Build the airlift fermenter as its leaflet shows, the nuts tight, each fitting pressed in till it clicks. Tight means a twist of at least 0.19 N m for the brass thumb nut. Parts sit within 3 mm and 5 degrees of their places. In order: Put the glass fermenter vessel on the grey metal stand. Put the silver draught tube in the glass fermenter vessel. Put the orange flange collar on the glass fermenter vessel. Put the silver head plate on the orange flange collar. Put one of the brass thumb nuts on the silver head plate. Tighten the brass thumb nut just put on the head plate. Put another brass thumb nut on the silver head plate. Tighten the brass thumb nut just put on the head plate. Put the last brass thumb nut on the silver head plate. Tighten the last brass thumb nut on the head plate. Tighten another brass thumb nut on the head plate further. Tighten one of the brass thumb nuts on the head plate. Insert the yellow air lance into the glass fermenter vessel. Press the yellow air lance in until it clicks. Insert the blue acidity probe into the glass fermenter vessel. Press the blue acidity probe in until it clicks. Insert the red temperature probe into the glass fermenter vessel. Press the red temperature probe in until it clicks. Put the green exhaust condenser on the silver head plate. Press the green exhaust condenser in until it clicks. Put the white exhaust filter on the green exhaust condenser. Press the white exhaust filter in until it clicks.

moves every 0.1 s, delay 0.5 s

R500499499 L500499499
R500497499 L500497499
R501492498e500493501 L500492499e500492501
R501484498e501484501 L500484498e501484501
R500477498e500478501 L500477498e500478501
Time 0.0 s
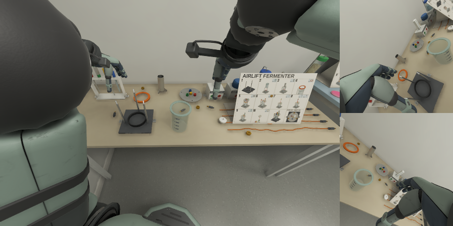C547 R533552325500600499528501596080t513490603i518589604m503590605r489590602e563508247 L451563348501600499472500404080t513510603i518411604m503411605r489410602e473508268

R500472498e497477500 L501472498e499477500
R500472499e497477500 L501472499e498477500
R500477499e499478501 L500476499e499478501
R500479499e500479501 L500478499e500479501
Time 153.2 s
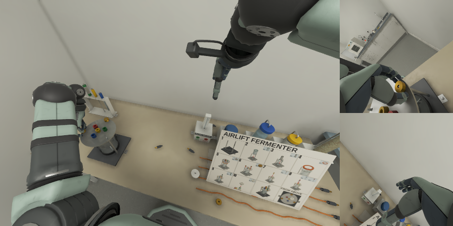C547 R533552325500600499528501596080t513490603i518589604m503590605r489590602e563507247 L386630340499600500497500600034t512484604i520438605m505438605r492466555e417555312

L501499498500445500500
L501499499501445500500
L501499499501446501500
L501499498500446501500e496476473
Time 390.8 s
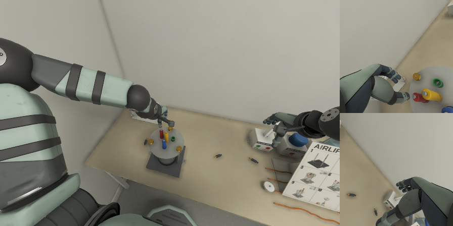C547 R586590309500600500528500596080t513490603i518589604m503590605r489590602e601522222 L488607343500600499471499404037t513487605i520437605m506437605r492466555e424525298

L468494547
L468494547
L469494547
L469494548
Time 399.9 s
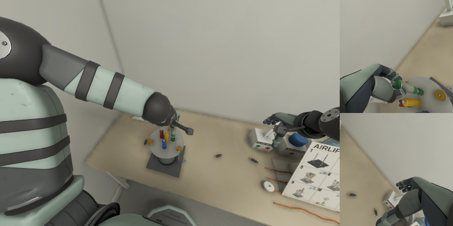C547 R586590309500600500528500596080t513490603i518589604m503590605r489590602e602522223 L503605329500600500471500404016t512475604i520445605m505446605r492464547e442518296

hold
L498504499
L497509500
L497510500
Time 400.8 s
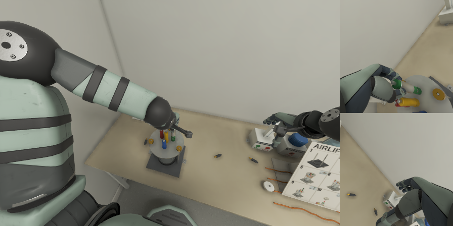C547 R586590309500600500528500596080t513490603i518589604m503590605r489590602e602522223 L503610329500600500471500404016t512475604i520445605m505446605r492464547e443520298

Lt500501500i500499500m500499500
Lt500503500i500497500m500497500
Lt501507500i500494500m500493500r500501502
Lm500494500r500501504
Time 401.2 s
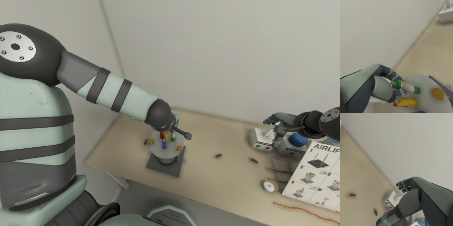C547 R586590309500600500528500596080t513490603i518589604m503590605r489590602e602522223 L503612329500600500471500404019t512476605i520444605m505445605r492464547e444521299

Lr500502505
Lr500501505
Lr500500504
hold
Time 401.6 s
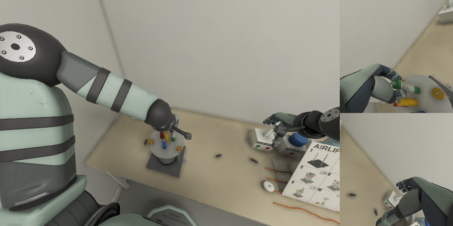C547 R586590309500600500528500596080t513490603i518589604m503590605r489590602e602522223 L503612329500600500471500404023t511478605i520442605m505443605r492464547e444521299

hold
L499488499r500500501
L499477500
L501474507
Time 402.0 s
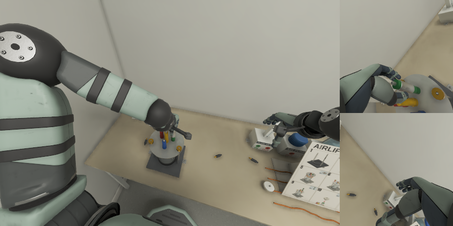C547 R586590309500600500528500596080t513490603i518589604m503590605r489590602e602522223 L503612329500600500471500404033t512483604i520438605m505438605r492466553e444521299

L502480514
L503489516
L503497514
L502501508
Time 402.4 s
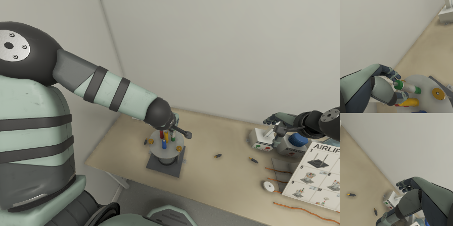C547 R586590309500600500528500596080t513490603i518589604m503590605r489590602e602522222 L503609329500600500471500404033t512483604i520438605m505437605r492466555e443520298

hold
L499501498
L499503497
L499505497
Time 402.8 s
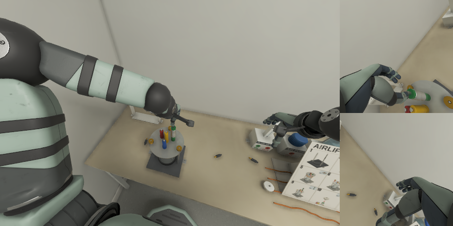C547 R586590309500600500528500596080t513490603i518589604m503590605r489590602e602522223 L504602334500600500471500404033t512483604i520438605m505437605r492466555e441518296

L499507498
L498509499
L498510499
Lt500502501
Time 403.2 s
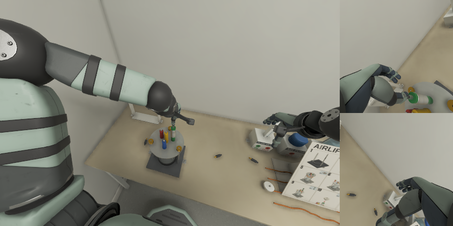C547 R586590309500600500528500596080t513490603i518589604m503590605r489590602e602522223 L504603336500600500471500404033t512483604i520438605m505437605r492466555e442519297

L498510499
Lt502503501
hold
L497508499t503503501
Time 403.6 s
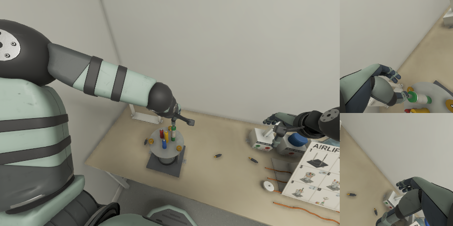C547 R586590309500600500528500596080t513490603i518589604m503590605r489590602e602522224 L505603336500600500471500404032t512482604i520438605m505437605r492466555e442519298

L497497499t503503501e498500500
L495485499t503504502e493496495
L485480501t501502501e480496491
L470484503t499499500e468500491
L458499505e460508497
L452512508e457515501
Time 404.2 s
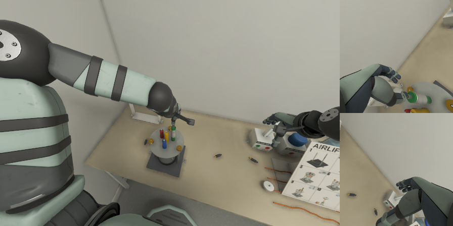C547 R586590309500600500528500596080t513490603i518589604m503590605r489590602e602522224 L505603336500600499471499404032t512482604i520438605m505437605r492466555e441519298

L451519509e456521501
L452520509e455525498
L456518507e458526496
L460516505
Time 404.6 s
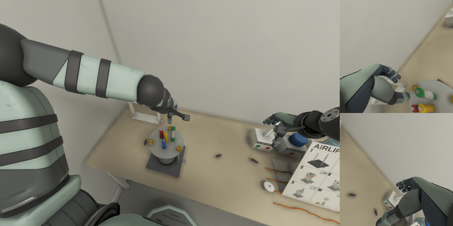C547 R586590309500600500528500596080t513490603i518589604m503590605r489590602e601522223 L496597337500600500471500404035t514485605i520438605m505437605r492466555e429519294

L471511504
L481507502
L491503501
hold
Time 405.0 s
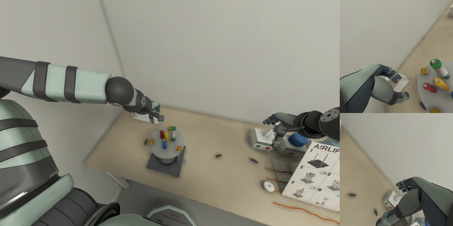C547 R586590309500600500528500596080t513490603i518589604m503590605r489590602e602522223 L479604340500600500471500404034t513484605i520438605m505437605r492466555e415526294

hold
hold
hold
hold
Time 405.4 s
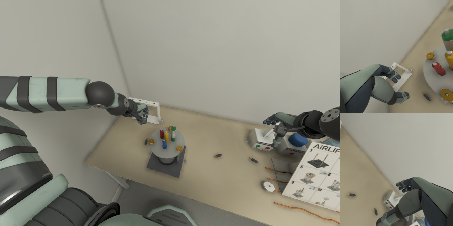C547 R586589309500600500528500596080t513490603i518589604m503590605r489590602e602522223 L467609342500600500471500404034t513484605i520438605m505437605r492466555e403535291

R500500499
R502503499
R505509499499499501500e501501502
R508516499498498501500e500501503
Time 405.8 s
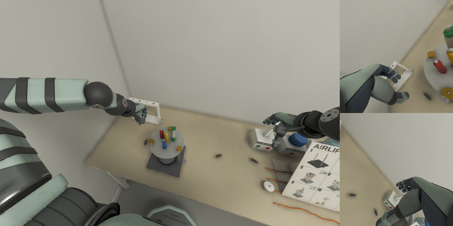C547 R586590309500600500528500596080t513490603i518589604m503590605r489590602e602522223 L466609343500600500471500404034t513484605i520438605m505437605r492466555e402535291

R512522498498497501500e501501503
R515527497498497502500e502502503
R519532495498498502500e503503503
R522535492499498502500e503504504
R525536489499498502500e504504503
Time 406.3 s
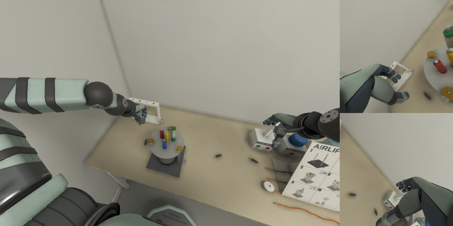C547 R587591309499600500527500596080t513490603i518589604m503590605r489590602e602522223 L466609343500600500471500404034t513484605i520438605m505437605r492466555e403535291

R528536485e504503502
R530535482501500501500e503504502
R531532478502501500500e503503501
R531528476502502499500e503503500
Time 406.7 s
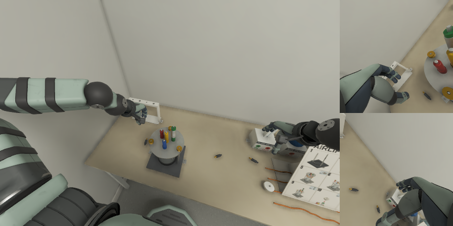C547 R593602308497600496524504597080t513490603i518589604m503590605r489590602e603523224 L466609343500600500471500404034t513484605i520438605m505437605r492466555e403535291

R530524474502502498500e503503501
R527521474501503498500e502503501
R524516475501503497500e502502501
R520512479501503497500e502502500
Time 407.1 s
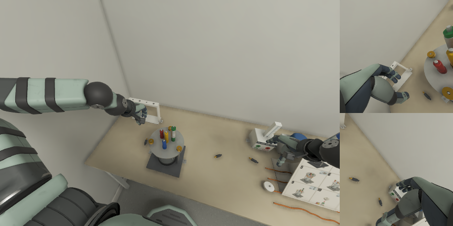C547 R604618302495600496522505597080t513490603i518589604m503590605r489590602e604524224 L466610342500600500471500404034t513484605i520438605m505437605r492466555e402535291

R515508483501502498500e501501500
R510505488501501499500e500501501
R505501493e500500501
R501500497500500499500e500500501
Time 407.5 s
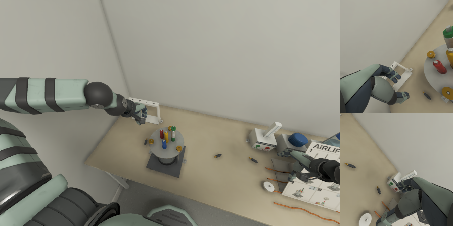C547 R616628293496600498525502597080t513490603i518589604m503590605r489590602e605525224 L466610343500600500471500404034t513484605i520438605m505437605r492466555e402535291

R499499499
hold
hold
hold
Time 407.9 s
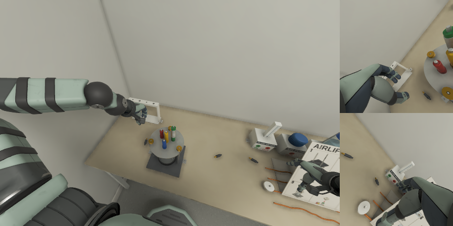C547 R623632286499600500528500596080t513490603i518589604m503590605r489590602e606526224 L466609343500600500471500404034t513484605i520438605m505437605r492466555e402535291

hold
R498499500
hold
hold
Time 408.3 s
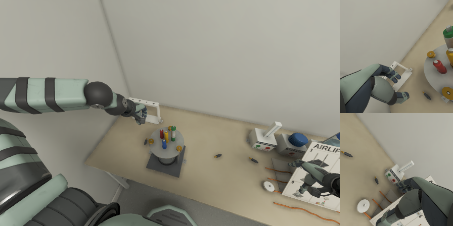C547 R624632285500600500528500596080t513490603i518589604m503590605r489590602e606526224 L466609343500600500471500404034t513484605i520438605m505437605r492466555e402535291

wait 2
Rr500495501
Ri501500500m501500500r500472498
Ri502500500m502500500r501448478
Rr502454460
Rr501476459
Rr501494478
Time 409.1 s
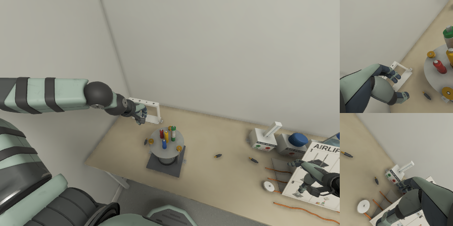C547 R623632285500600500528500596080t513490603i518589604m503590605r489590602e605526224 L466609343500600500471500404034t513484605i520438605m505437605r492466555e402535291

Rr501499493
Rr500500495
R499506499t500503501i500494501m500497500e503503506
R499518499t500506501i500491501m500493500e506509519
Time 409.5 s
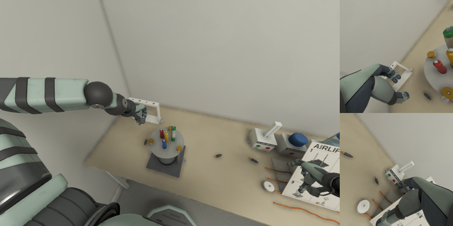C547 R623632285500600500528500596080t513490603i520589604m505590605r491535573e605526224 L466609343500600500471500404034t513484605i520438605m505437605r492466555e402535291

R500532499t500509501i500492501m500491500e510518531
R500544500i500495500m500490500e517530529
R500548500501501500500t500505500i500496500m500495500e523540519
R500546499t500505500i500496500m500495500e523542510
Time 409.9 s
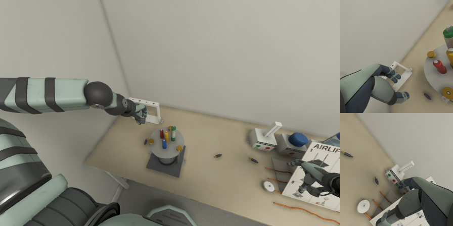C547 R623632285500600500528500596080t513489603i520589604m505590605r492534557e605526224 L466609343500600500471500404034t513484605i520438605m505437605r492466555e402535291

R500538497t500506501i500498500e517537507
R499527498t501525499i500489500m500487499r500500498e511527504
R499515499t500501500i501500500m500499500r500500501
R499505500i500502500m500503500r500500501
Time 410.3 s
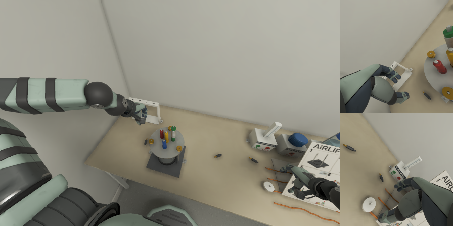C547 R623647285500600499528501596067t513499605i520578606m505579605r491534555e610533233 L466610343500600500471500404034t513484605i520438605m505437605r492466555e403535291

hold
hold
hold
hold
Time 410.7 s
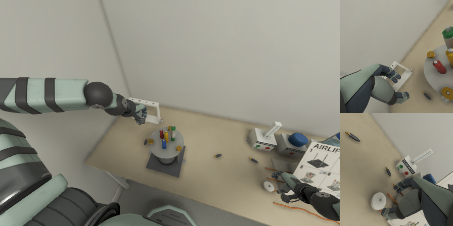C547 R623662285500600500529500596044t513513605i520571606m505570605r491534554e617547237 L466609342500600500471500404034t513484605i520438605m505437605r492466555e402535291

R496507500
R493515500
R494520500
R498519500
R499516499
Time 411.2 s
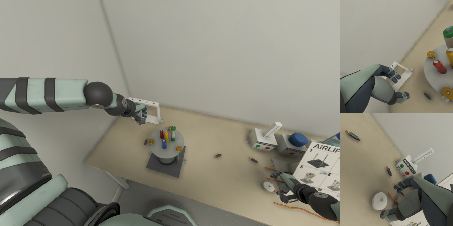C547 R623662285500600500529500596059t513504605i520575606m505576605r491534556e618549237 L466609343500600500471500404034t513484605i520438605m505437605r492466555e402535291

R499512499
R499506499
R500502499
hold
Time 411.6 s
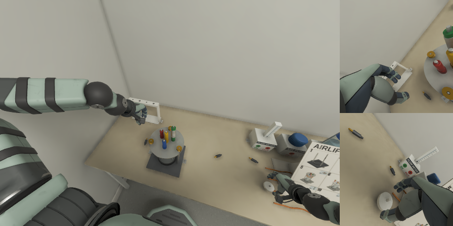C547 R622668285500600500528500596059t513504605i520575606m505576605r491534556e619554238 L466609343500600500471500404034t513484605i520438605m505437605r492466555e402535291

Rt500501500m500498500
Rt500504500i500496500m500495500
Rt500507500i500493500m500492500
Rt500510500i500490500m500490500
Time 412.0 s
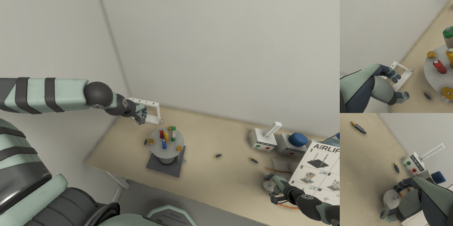C547 R621673285500600500528500596059t513504605i520575606m505576605r491534556e620559239 L466609342500600500471500404034t513484605i520438605m505437605r492466555e402535291

Rt500510500i500489500m500489500
Rt500510500i500493500m500495500
Rt500499500i500499500m500500499
Rt500505499i500498499m500498499r500500499
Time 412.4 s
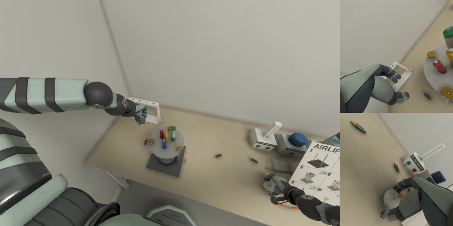C547 R622673285500600500528500596051t513507605i520571606m505571605r491534556e620560239 L466609343500600500471500404034t513484605i520438605m505437605r492466555e402535291

Rt501511498i500495499m500495499r500500497
Rt501515498i499493499m500494499
Rt501513498
Rt501515497i499491498m500492498r500500498
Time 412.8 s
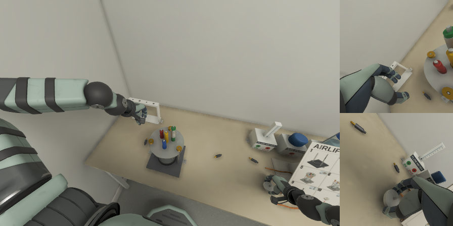C547 R622673285500600500528500596039t513512605i520565606m505564606r491534556e620560239 L466609343500600500471500404034t513484605i520438605m505437605r492466555e402535291

Rr500500498
Rr500500498
hold
R499496499i499492499r500500498
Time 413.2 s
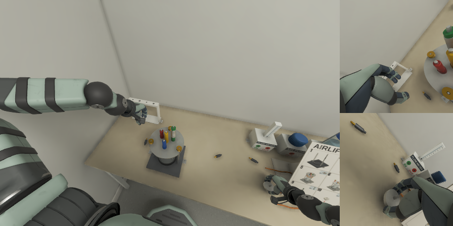C547 R622673285500600500528500596038t513514605i520564605m505564605r491534553e620560239 L466609342500600500471500404034t513484605i520438605m505437605r492466555e402535291

R499485500
R496472501500499500500
R483464505500497500500r500501498
R468463510500494500500e486466504
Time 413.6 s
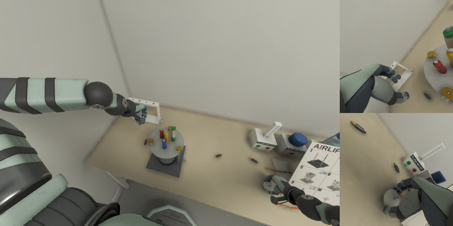C547 R622673285500600500528500596037t513513604i520564605m505563605r491534551e620560239 L466609342500600500471500404034t513484605i520438605m505437605r492466555e402535291

R459465514500492500500e484470508
R455468515500492500500
R454470515500491500500r500501499
R454471516500491500500
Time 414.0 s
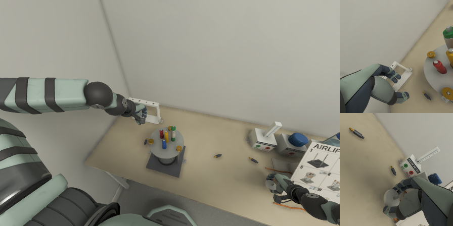C547 R620666286500600500528500596037t513513604i520564605m505563605r491534549e619554238 L466609342500600500471500404034t513484605i520438605m505437605r492466555e402535291

R454471516500491500500
R454470515500491500500
R454470515500492500500
R454471515500492500500
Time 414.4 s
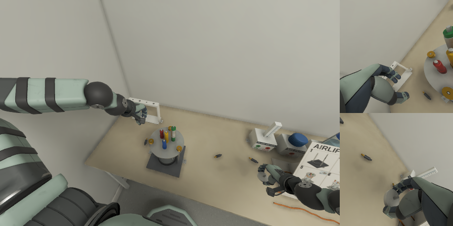C547 R604652292500600501517500599037t513513604i520564605m505563605r491535547e613541241 L466609343500600500471500404034t513484605i520438605m505437605r492466555e402535291

R454471515500491501500
R455470515500491501500
R455470515500491500500
R455471515500491500500
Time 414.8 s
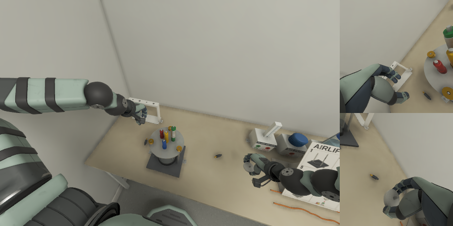C547 R585640299500600501504499600037t513513604i520564605m505563605r491536547e601529248 L466610342500600500471500404034t513484605i520438605m505437605r492466555e402535291

R455471515500491501500
R455471515500492501500
R455470515500492500500
R455470515500491500500
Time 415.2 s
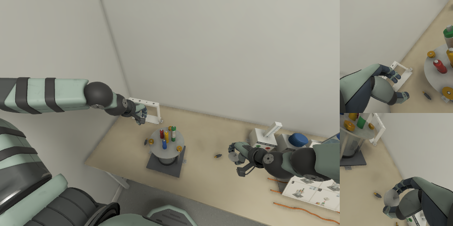C547 R567628305500600500492500600037t513513604i520564605m505563605r491536547e585518252 L466610342500600500471500404034t513484605i520438605m505437605r492466555e403535291

R456470515500491500500
R456471515501491501500
R456471515501491501500
R456471515500491501500
